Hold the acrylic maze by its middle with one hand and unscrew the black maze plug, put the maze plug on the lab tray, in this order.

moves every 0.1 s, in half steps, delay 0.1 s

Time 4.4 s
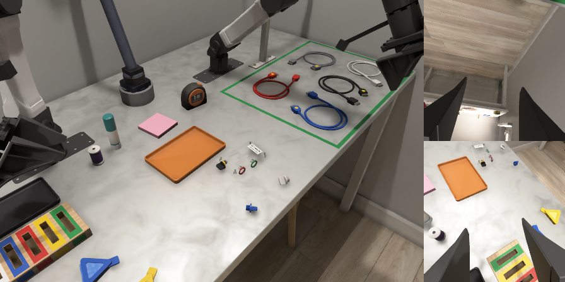C540 R438587354575564518540478411075 L603591403537585463569501572075

hold
L490488486495512497500
L474470463488532493500
L444460438481560491500
L411460414475590490500
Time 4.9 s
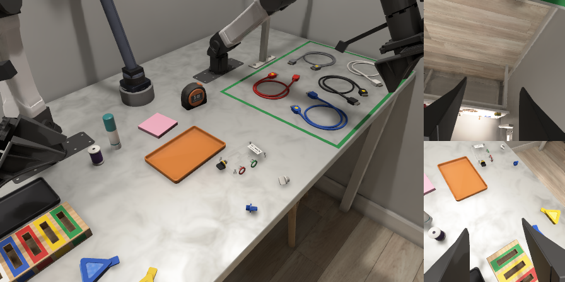C540 R438587354575564518540478411075 L601593403533586462573502569075

L377476400473612491500
L351494396471626493500
L331512406474632494500
L318522421472632497500
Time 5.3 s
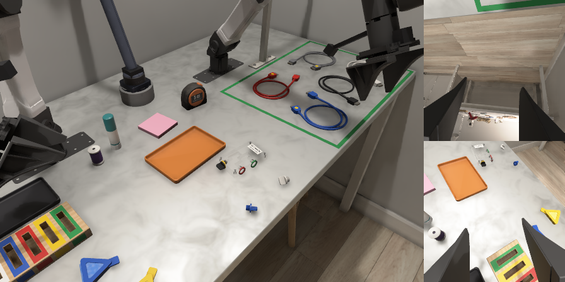C540 R438587354575564518540478411075 L585593392512583446595506530075

L311524432470632495500
L305524442465630495500
L299520451463626493500
L296518462459622492500
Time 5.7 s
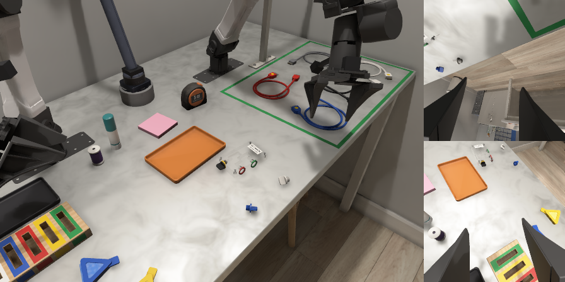C540 R438587354575564518540478411075 L560600386480579442597508477075

L299516474459614494500
L308516486462604496500
L332510490462590498500
L358502494465574499500
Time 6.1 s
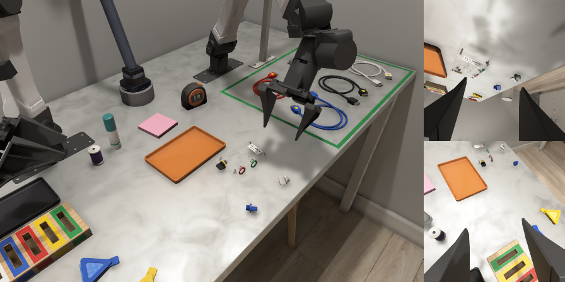C540 R438587354575564518540478411075 L534607385454573451577505436075

L389494494469558500500
L420492494475542498500
L448488493479528499500
L469484492483518498500
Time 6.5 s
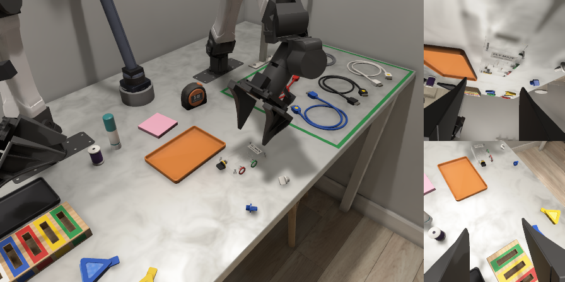C540 R438587354575564518540478411075 L521610386443570457560500420075

hold
hold
L493478487489506499500
L491494482492502502500
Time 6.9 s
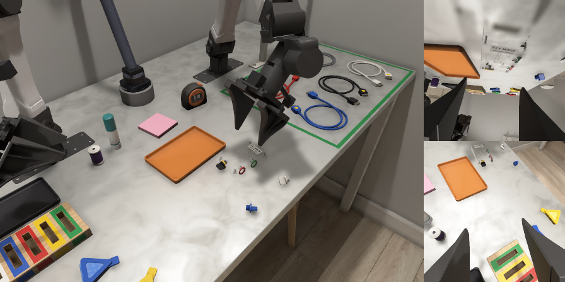C540 R438587354575564518540478411075 L519611387441569458558500418075

L486520479500500506500
L483538474503498510500
L477554469503498512500
L473572470505498511500
L473576470
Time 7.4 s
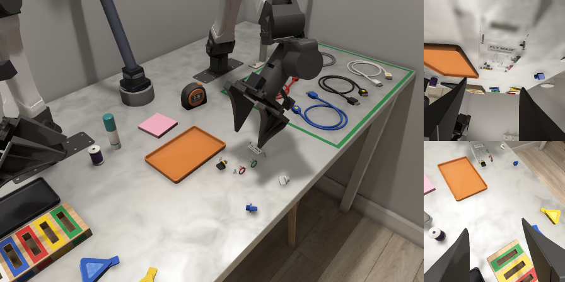C540 R438587354575564518540478411075 L518614385440569458558502419075

L477570475503500505500
L479568483502500501500
L481564491506500500500
L482560496
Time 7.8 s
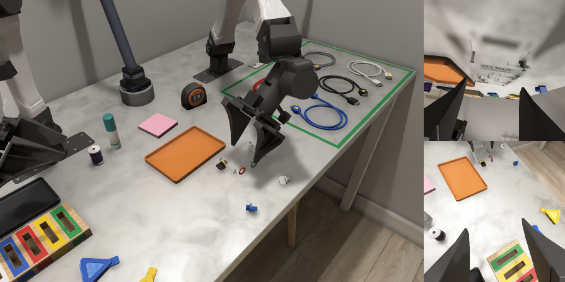C540 R438587354575564518540478411075 L516621382440568459559503419075

L485550500
L490542501506498498475
hold
L495530503
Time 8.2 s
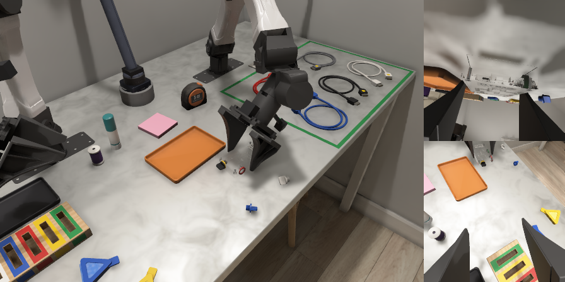C540 R438587354575564518540478411075 L515625381439568459559504419059

hold
hold
hold
R519500503487494489497 L496488499499500498500
R539498508475486477490 L495448495496502499500
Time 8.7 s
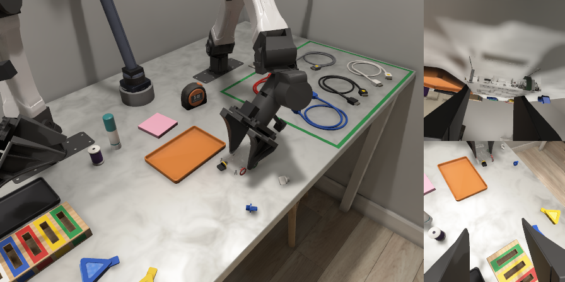C540 R438588353575564518540478411072 L515625381439568459559504419059

R568498515457472462500 L492422500
R594494527443460447492 L483400506499502504500
R611490535436452438500 L476388512501506520500
R618488539433448433493 L468380512501510535500
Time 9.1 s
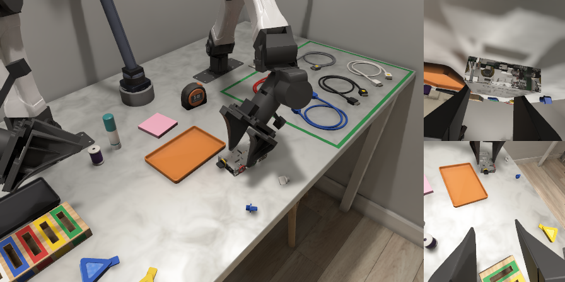C540 R447589357580557519548460422057 L514621382439569461559507420059

R619488545435444432500 L460376513498512548500
R618488550439444431492 L453374517497512552500
R616490554441442433500 L442366522493514552500
R611490562442442435494 L430362525492514548500
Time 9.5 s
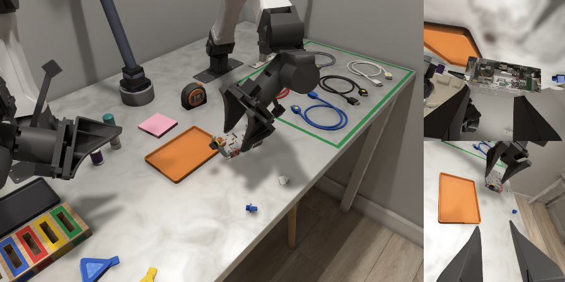C540 R462591365585542530552431449042 L510608383427559464554516417059

R602490566446444438500 L426382532495512543500
R592492567452448442497 L427402536500508539500
R578494560463456452500 L438418533500506531500
R563500552471464462500 L447432526500504525500
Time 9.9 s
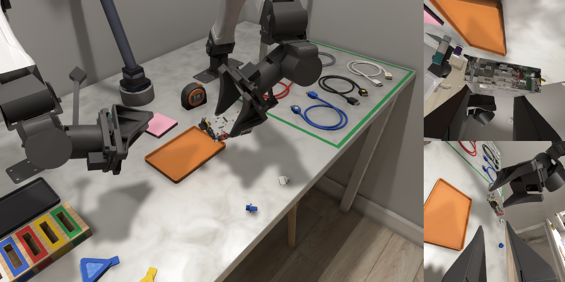C540 R474591375584531544543412479033 L504599387419548467548524416059

R547500539480472472500 L458450521501504520500
R534500528488480478500
R521498517495488487500
L480472511
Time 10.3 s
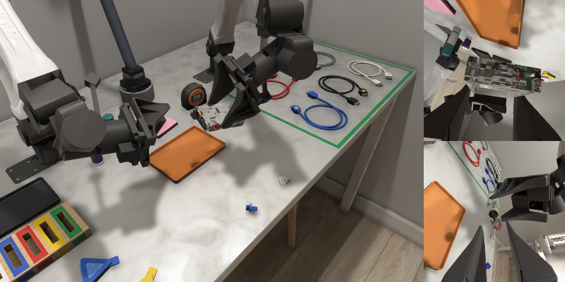C540 R480591379582526551535407491033 L501597388416545469546527415059

hold
hold
R519510501500502500497
R535520499501508504495
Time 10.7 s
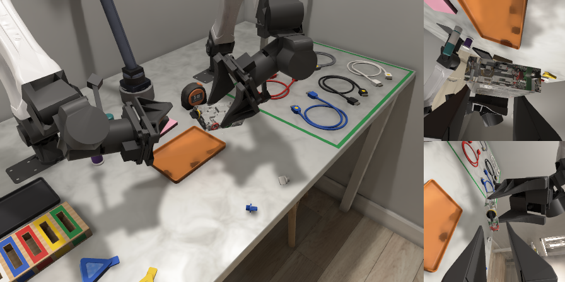C540 R481590379582525551533406493030 L501597388416544469546528416059

R551530505502510506500
R559538511503512510500
R560538517
R557534520502510506497
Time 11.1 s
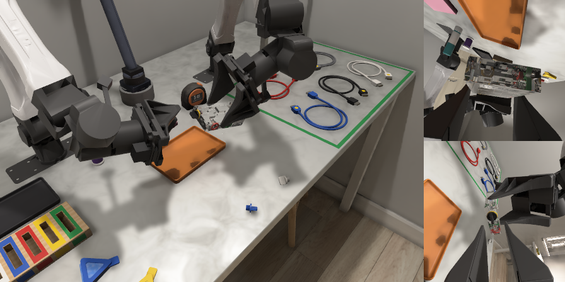C540 R486594381582527550536407491028 L501597388416544469546528416059

R549528520501508504500
R538524519501506504500
R528518513
R521514509501504502475
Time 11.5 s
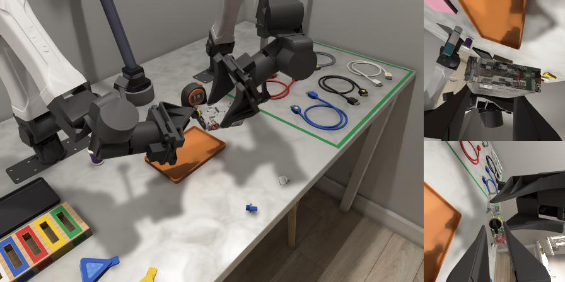C540 R492596384582528549537408490025 L501597388416544469546528416059

hold
hold
hold
hold
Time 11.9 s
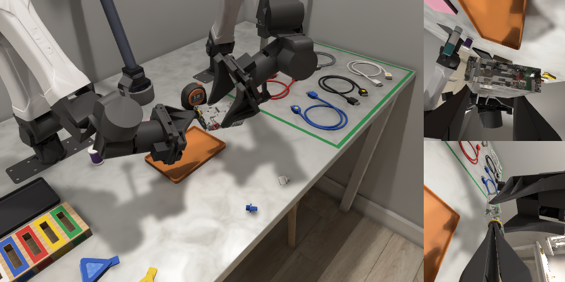C540 R492597384583528549537407491003 L501597388416544469546528416059

hold
R506506500464490481500
R508502498425476458500
R509502494385462433500
R511498487352452415500
R512494484330448402500
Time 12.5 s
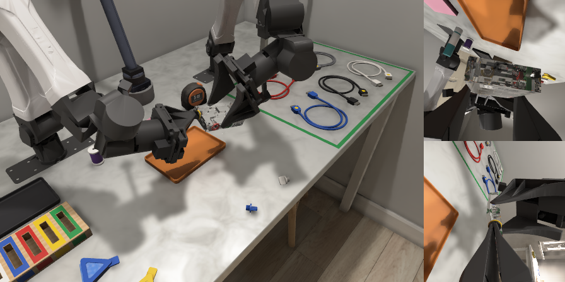C540 R492597385582528550525404512003 L501597389416545469546528416059

R516492481319444394500
R512496482317444393500
R508500483320444396500
R510496483320444396500
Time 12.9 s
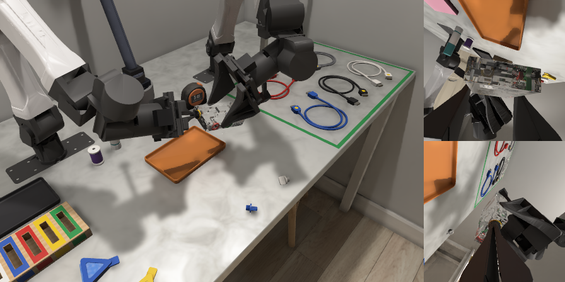C540 R492597384582528550480432571003 L501597389416544469546529416059

R512490484320446396500
R515482486319446394500
R517472487321448392500
R515468494328448394500
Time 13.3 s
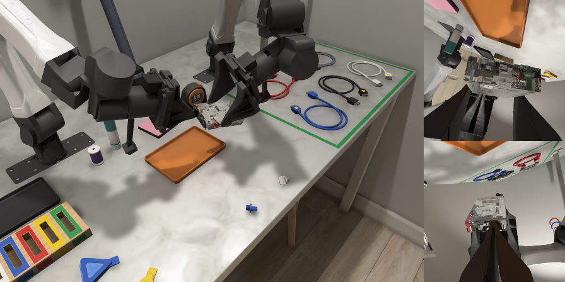C540 R492597383582528549447506585003 L501596389415542469545528415059

R512468499339452399500
R507476504364458414500
R503484505391468431524
R503486505421478450500
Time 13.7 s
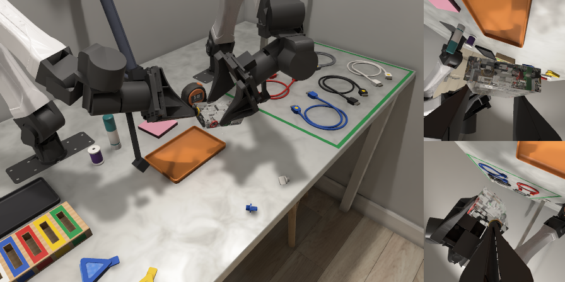C540 R492596384583528549447569549004 L500596389414542469544528415059

R503486503448486466500
hold
R502490499487498489509
R497500503529508515500
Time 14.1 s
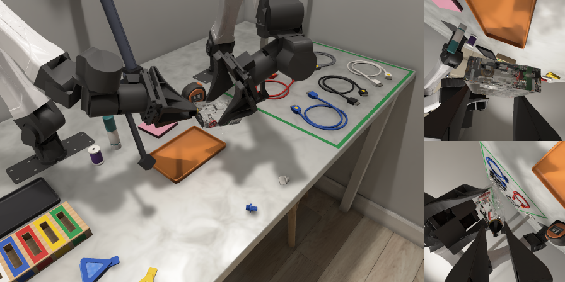C540 R492595384583527549456586527036 L500596389414542470545530416059

R492510508574520545500
R488510511615532569500
R489502515647542590500
R493492514667548599500
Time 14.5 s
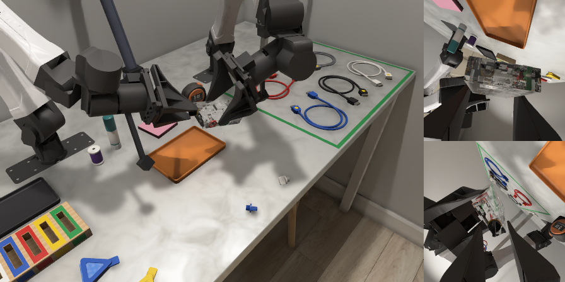C540 R491596385583527549448572547036 L500596389414542470545530416059

R495486514679552606500
R495486514684554611500
R497486513689554614500
R502482508691556613500
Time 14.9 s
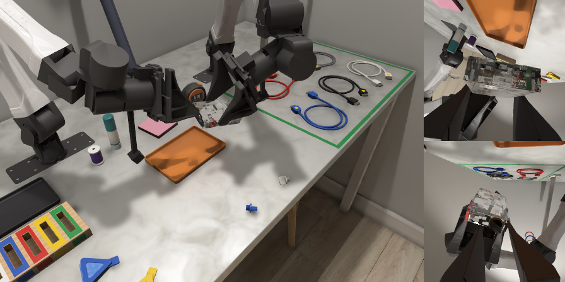C540 R492595384583526550448503585036 L500596389414542470545530416059

R507476504692556611500
R505482503690556611500
R505488503687556608500
R506490498678554602500
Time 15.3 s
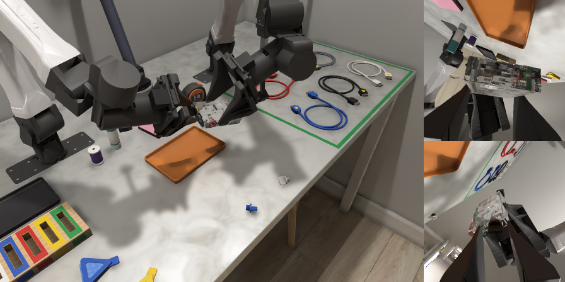C540 R492596384582527550486425564036 L500596389414542470545530416059

R505492497666552595483
R498502499639544581500
R492510502613534568473
R494510500581524547500
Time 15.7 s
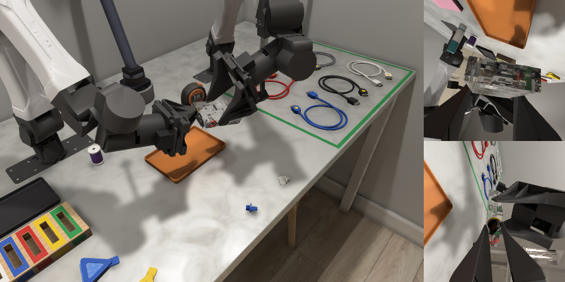C540 R493596384583527549530405503017 L500596389414542470545530416059

hold
hold
hold
R494506500512502507500
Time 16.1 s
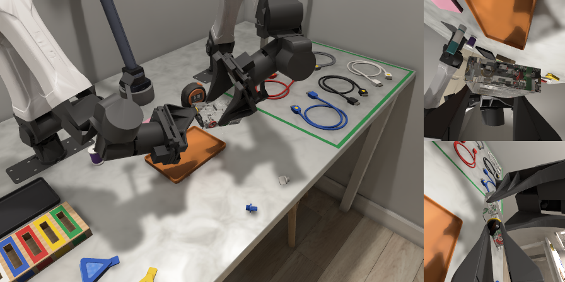C540 R493597384583527549542412477017 L500596389415543470545530416059

hold
hold
R489500499467488484500
R485494498428476463500
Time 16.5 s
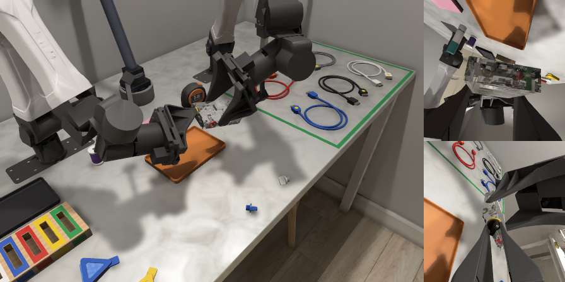C540 R493597384583527549543413476017 L500596389415543470545530416059

R487494497387462439500
R490494494355452420500
R498496492336446409500
R503500489325442401500
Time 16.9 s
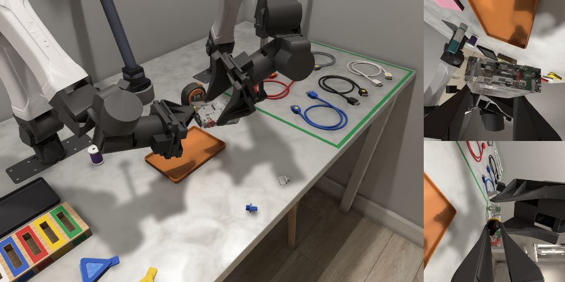C540 R491595385582528549519404522017 L499595389414541470544530415059

R503506487318440399500
R500512485316438397500
R500510485314438396500
R502506483314440396500
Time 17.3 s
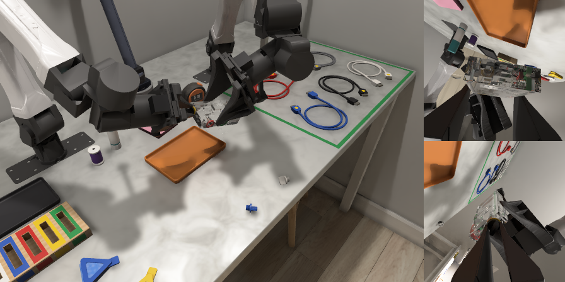C540 R491595385582528550471445578017 L499595389414541470544529415059

R506496482313442394500
R508484483314446391500
R509478487318448390500
R506474492325448393500
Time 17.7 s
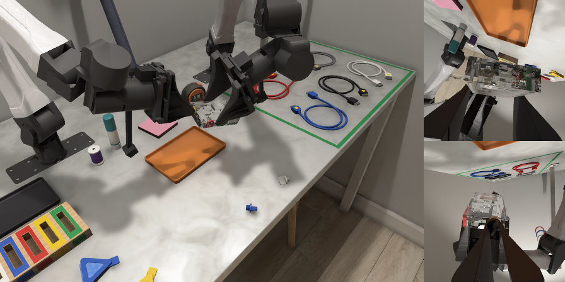C540 R491595385581528551443525578017 L499595389414541470543528414059

R503480495350456407500
R501484498379464424510
R503486495413476444500
R503488497450488468509
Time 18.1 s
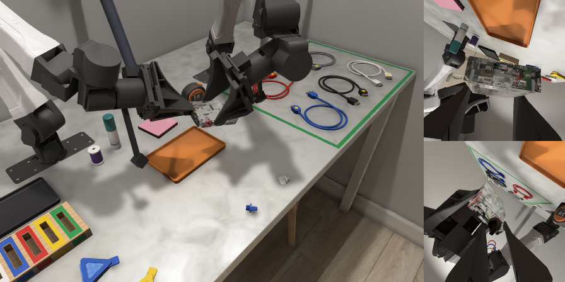C540 R490595385582529550450577539027 L498595389414541470543529415059

R500496500507502502500
R495502505562518538500
R492502510606532565500
R493498512643544587500
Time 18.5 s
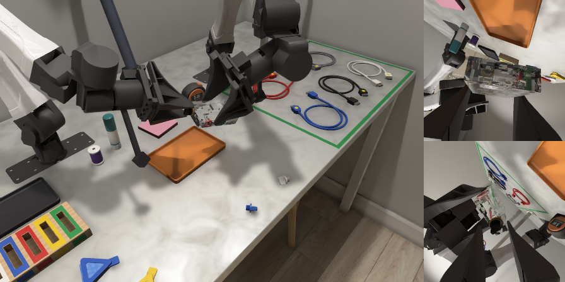C540 R489595385582529549448574543036 L498595389414541470543530415059

R495490514665550600500
R495486512677556607500
R495486512684558611500
R497482511688558612500
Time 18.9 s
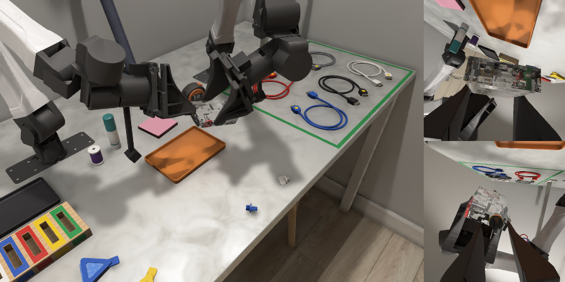C540 R490594385582528550446510583036 L498595389414541470543530415059

R502478506690558611500
R507474502690558609500
R507480502687560608500
R507486502683558607500
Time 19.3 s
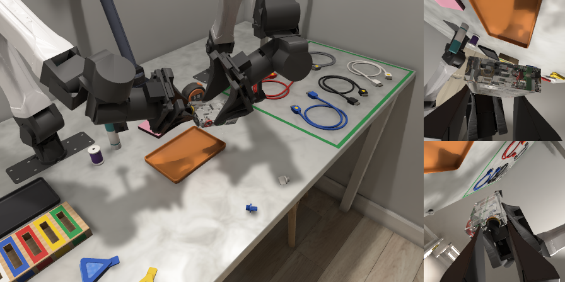C540 R490595385582528550483430569036 L498595389414541470543530415059

R506488500673556601500
R505494497663554594483
R498508499640546583500
R494514502613536568466
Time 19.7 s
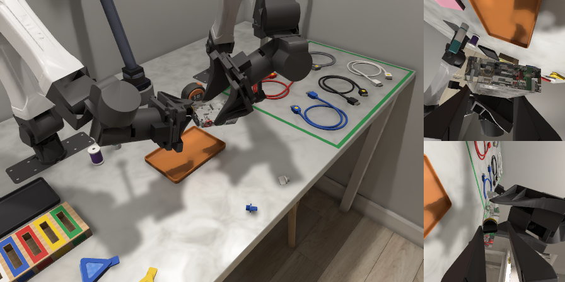C540 R491595385582529549529405507019 L498595389414541470543530415059

R497506503580524545500
hold
hold
hold
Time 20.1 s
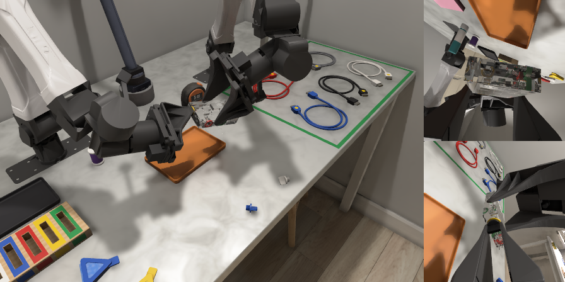C540 R491596385582529549544414476017 L498596389414542470544530415059

R490498494469490483500
R487496489421478461500
R487496489378462437500
R491494490348450418500
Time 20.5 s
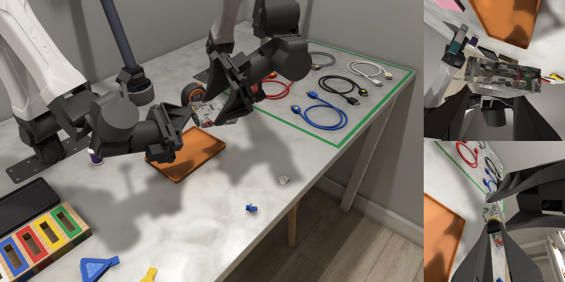C540 R490596385582529549538408491017 L498596389414541471543530415059

R497494488331442408500
R501496487323438402500
R501504487319436401500
R498508484315434400500
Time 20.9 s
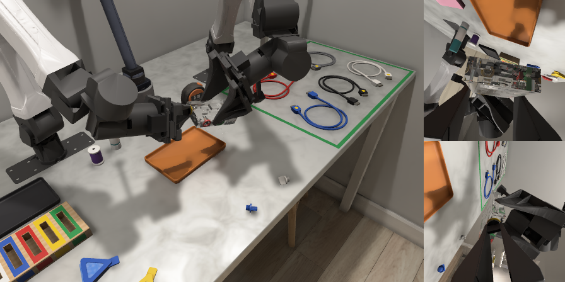C540 R490595385582530548496418557017 L498595389413540470543529415059

R500506484314436398500
R501502481312436398500
R505492480314440396500
R509480481315442393500
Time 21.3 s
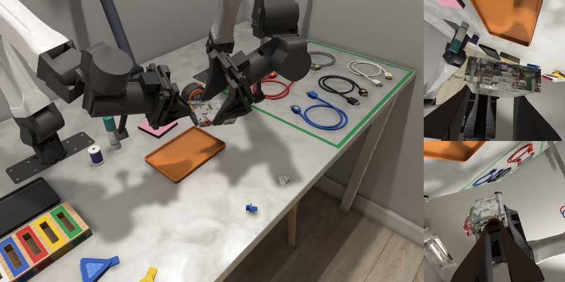C540 R489594385582530549453486587017 L498595389413540470543529414059

R508476483319444392500
R507472488328446396500
R502478491353454410500
R500484494382464428510
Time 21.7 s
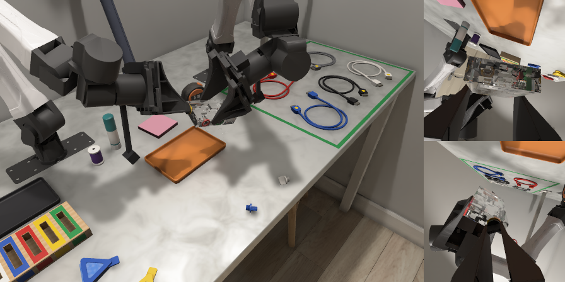C540 R488594385581530549443559557017 L497595389413540471542529414059

R500484494415476446500
hold
R503490497
R502494499485496489509
